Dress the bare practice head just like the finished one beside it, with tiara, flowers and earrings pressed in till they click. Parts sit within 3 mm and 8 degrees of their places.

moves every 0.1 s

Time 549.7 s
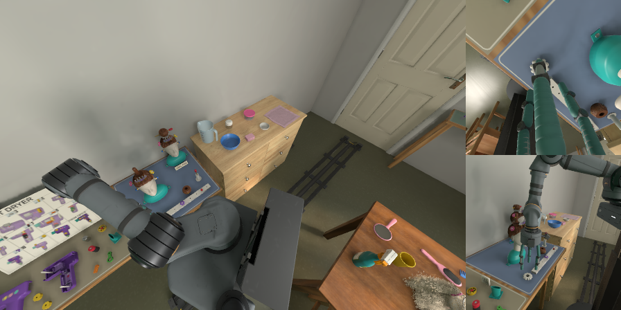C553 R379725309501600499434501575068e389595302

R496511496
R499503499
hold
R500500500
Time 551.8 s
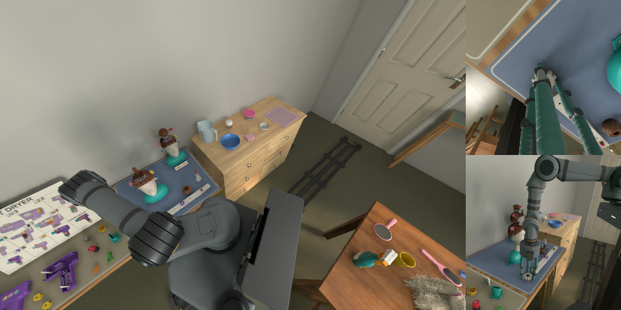C553 R378741307501600500433501575052e387609302

R500500500500500500460
R500500500500500500460
hold
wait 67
R500489500
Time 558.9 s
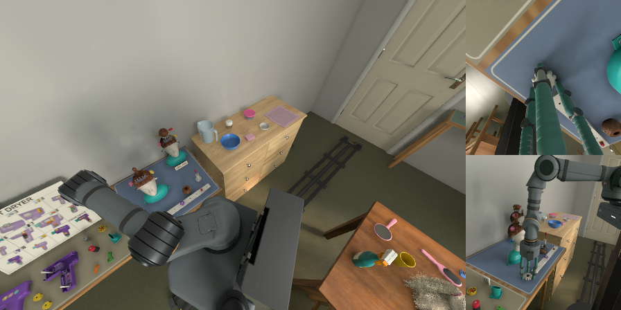C553 R378741307501600499433501575051e387609302

R500477501500501500500
R500465506500506500500
R501457512500511499500
R502450518500516499500
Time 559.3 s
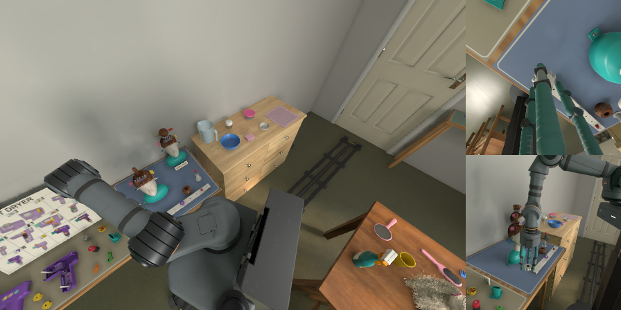C553 R378724310500600500442500581051e389595303

R502446521500519499500e521453504
R502445522500520500500e524455503
R502445521500520500500e524459501
R502445522499520499500
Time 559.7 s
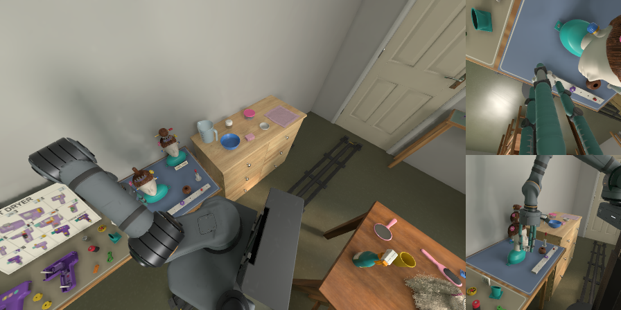C553 R378701319500600500468500595051e399576304

R502445522499520499500
R501445523500520500500
R501445522500520500500
R501445523500521499500
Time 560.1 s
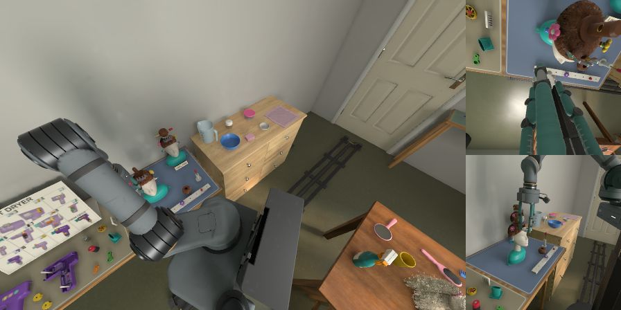C553 R379677329499600500497500600051e410561304

R499447527500522499500
R496454534499525500500
R492463541499527500500
R487482546500526500500
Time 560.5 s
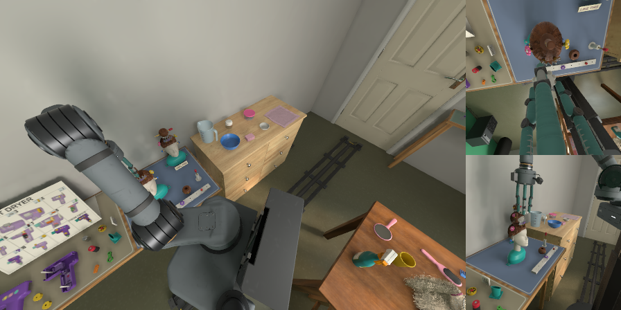C553 R377659344500600500533500594051e415555308

R485501546500523500500
R486510537500517501500
R490509526500511501500
R495504513501506501500
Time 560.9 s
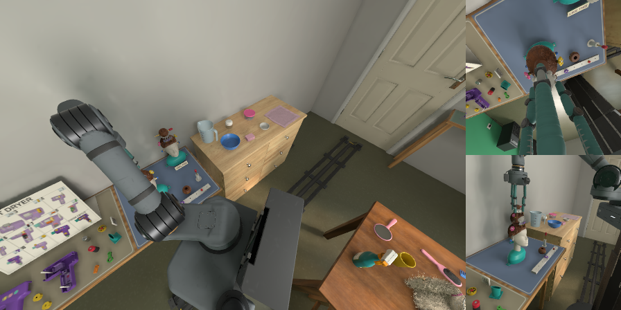C553 R372662357500600499553501585051e411563320

hold
hold
hold
hold
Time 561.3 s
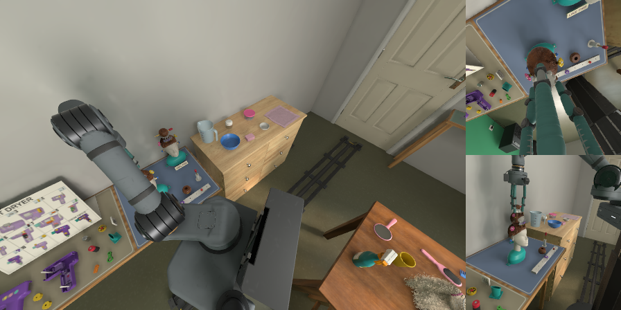C553 R372662358500600500554500584051e411563320

hold
hold
hold
hold
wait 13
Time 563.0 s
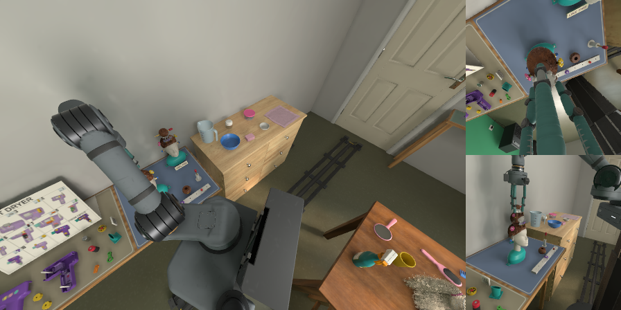C553 R372662358500600500554500584051e411563320

R500506500
R500513500
R500517500
R500518500
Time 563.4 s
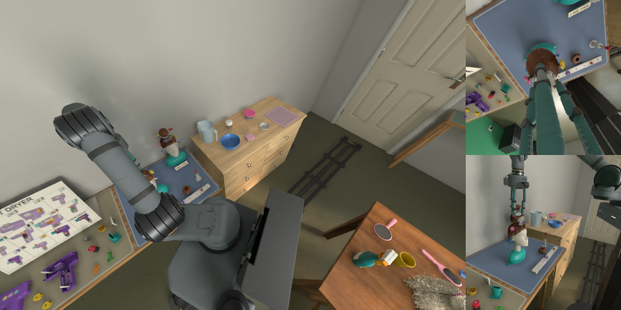C553 R372667358500600500554500584051e410565321

R500522500
R500525500
R500521500
R500514500
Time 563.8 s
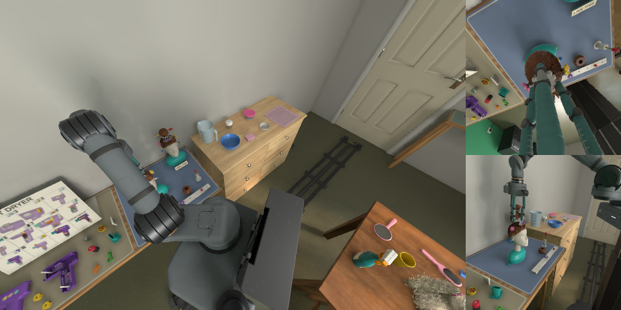C553 R372676358500600500554500584051e407570323

R500507500
hold
hold
hold
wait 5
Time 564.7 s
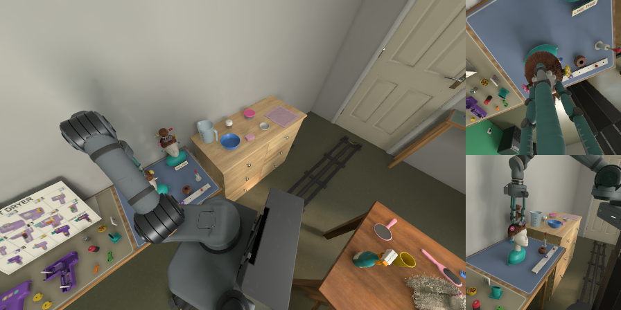C553 R372678358500600500554500584051e407571323

R500500500500500500510
hold
hold
hold
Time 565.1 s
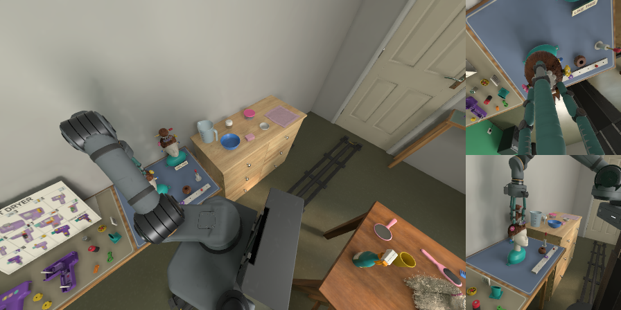C553 R372678358500600500554500584061e407571323

hold
hold
R501489500
R502477500
R510467501500499500500
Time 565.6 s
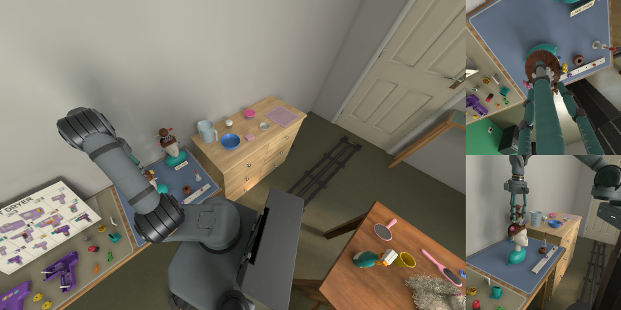C553 R373671358500600500554500584061e408568322

R521466502500499500513
R537482504499498500500e525482493
R549503504499498499500e524489499
R550525504499498499500
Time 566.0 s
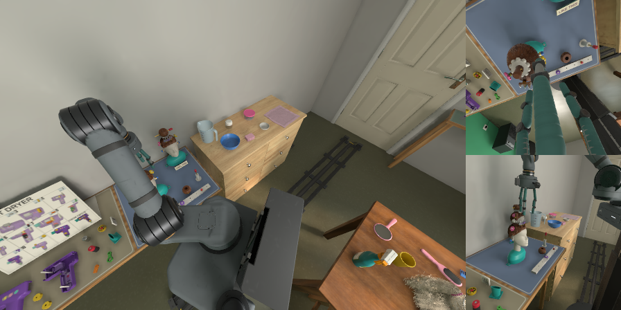C553 R389666360499600500551501586074e418560320

R546539504500498499500
R542547504
R539549503500499499500
R535551502500498499500
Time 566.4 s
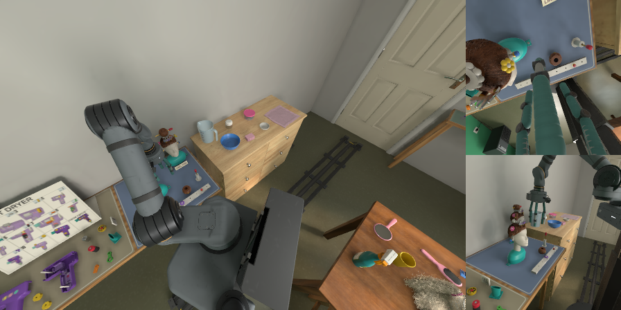C553 R405684361500600499550501587074e423564328

R532553502
R527555503
R523557502501499500500
R518556502e504545522
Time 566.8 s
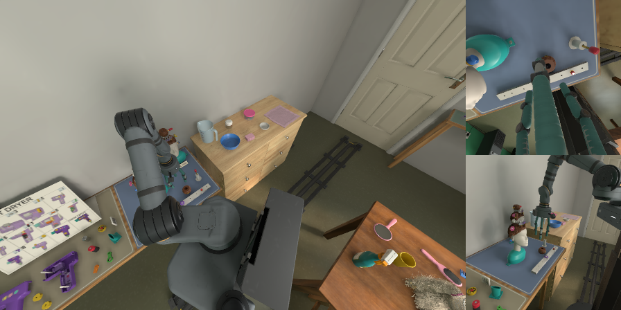C553 R417708361500600499548501588074e426579340

R516552501
R511541501
R508528501
R504514501500499500500
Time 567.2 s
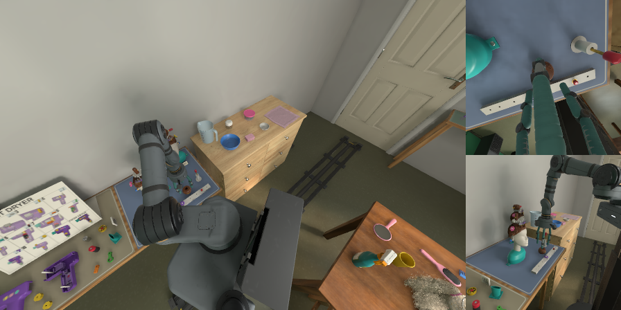C553 R423728361500600499548501588074e427596347

hold
hold
hold
R500508500
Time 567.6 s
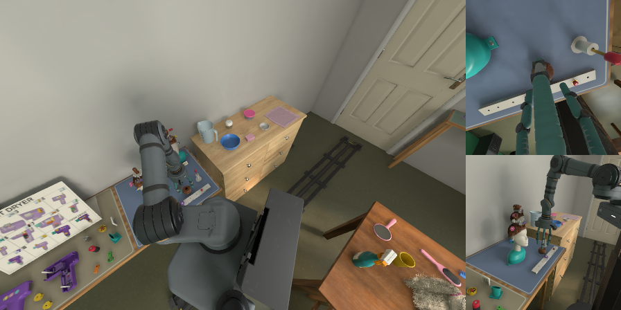C553 R423728362500600499547501588074e428597348

R500516500
R499519500
R499518501
R500517500
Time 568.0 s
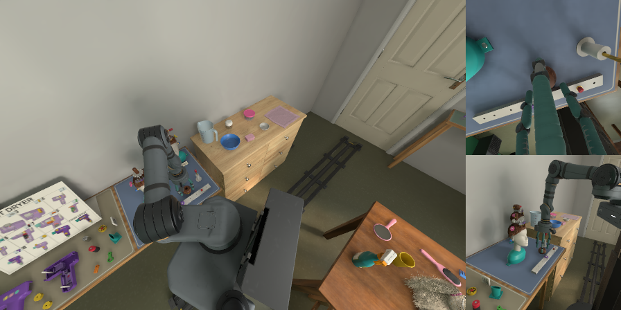C553 R423735362500600499547501588074e427604349

R500514500
R500508500
hold
hold
hold
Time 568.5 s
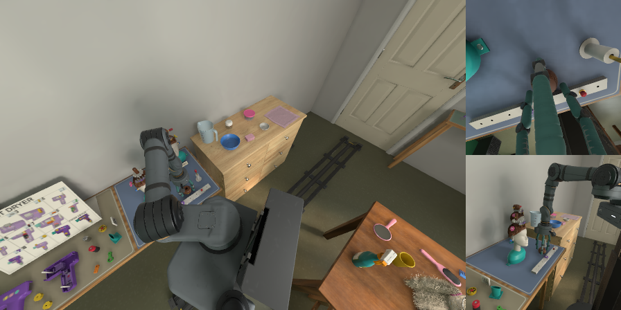C553 R423739362500600499547501588074e427607350

R500500499500500500460
R500500499500500500460
R500500500500500500460
R500500500500500500460
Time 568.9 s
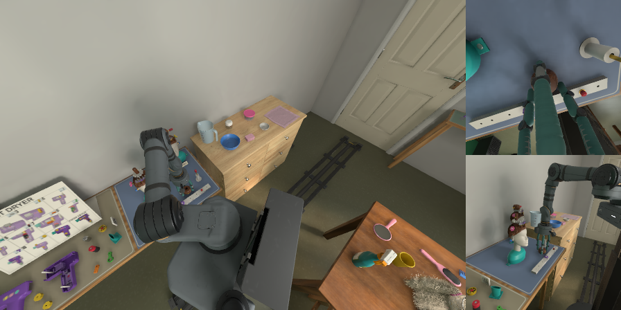C553 R423739362500600499547501588058e427607350

R500500500500500500460
R500500500500500500460
R500500500500500500490
R500500500500500500490
R500500500500500500490
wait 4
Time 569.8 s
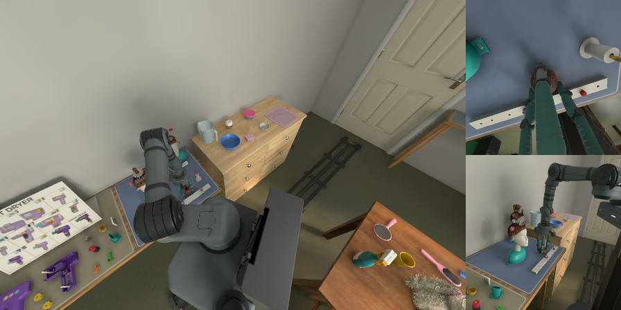C553 R423739362500600499547501588055e427607350

R500489500
R499477500500502500500
R493465498500506500500
R487457496500511499500
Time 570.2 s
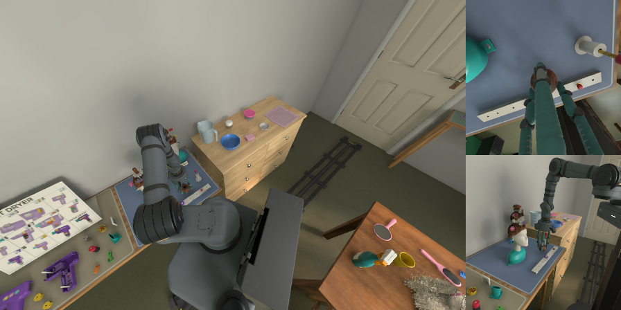C553 R421730361500600500551500586055e426599348

R482450494500516499500e491458475
R480448492500519500500e493458471
R479446492499521500500e495458469
R478445493499521500500e495460471
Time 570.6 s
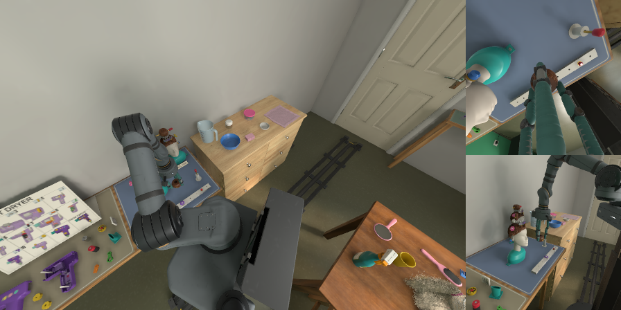C553 R414707359500600500572500570055e423580336

R477445493499521500500
R477446492499520500500
R477446492500520500500
R478446493500521500500
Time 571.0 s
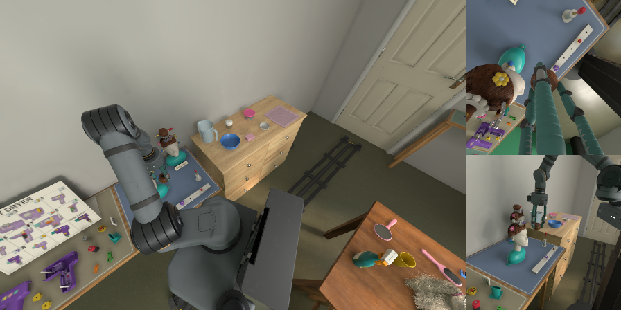C553 R404684355500600500589500545055e423564322

R476446493499522500500
R474448495499522500500
R468452498500525500500
R461460501500528500500
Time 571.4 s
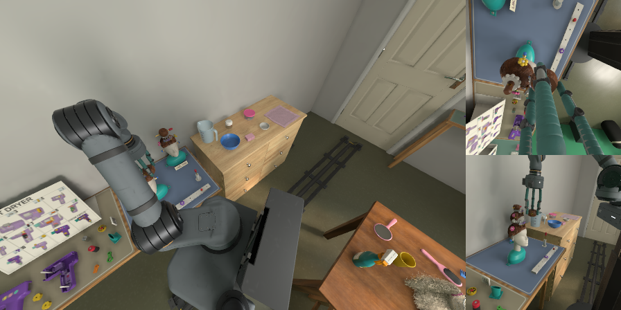C553 R394664353500600500598500518055e422556313

R456480506499527500500
R454499512500525501500
R462509513500520501500
R474509510500514501500
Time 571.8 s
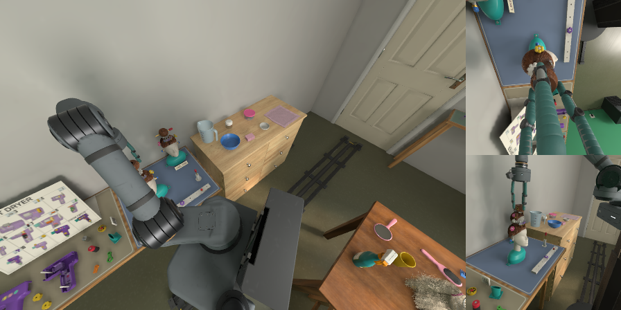C553 R375658357501600499597499477055e413562317

R488504505
R497501502501502501500
R500500500
hold
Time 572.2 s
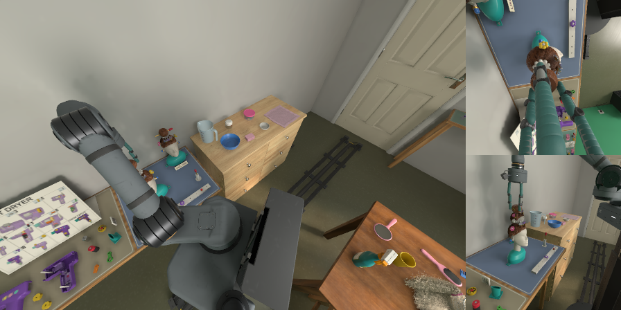C553 R372659358500600500596500471055e410564319

R499501500
R500506501
R500511501
R500513500
